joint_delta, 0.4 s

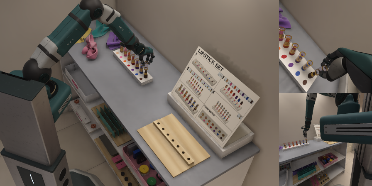R joints 28 52 97 -6 0, 618 -280 136, 1 -1 -100, 88 -47 1, 14, tips 15 33 124, 24 61 125, 5 62 125. Torso joints 779. Base. Camera -798 -753 1401, 66 24 -71, 35 -94 1

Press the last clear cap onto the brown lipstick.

R500533491472499486t501518494i498493498m500490496 B500500500
